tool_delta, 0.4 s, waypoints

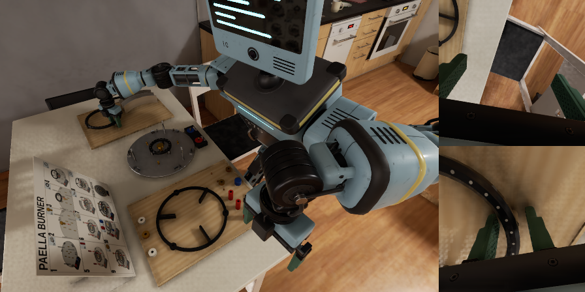R -573 791 998, 0 100 0, 90 0 -43, 35. L 93 461 206, 0 100 0, 62 0 -79, 110. Base. Camera 815, -1 70 72, 100 1 0

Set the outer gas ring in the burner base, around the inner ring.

R500500500500500500465 L500500500 B500500500
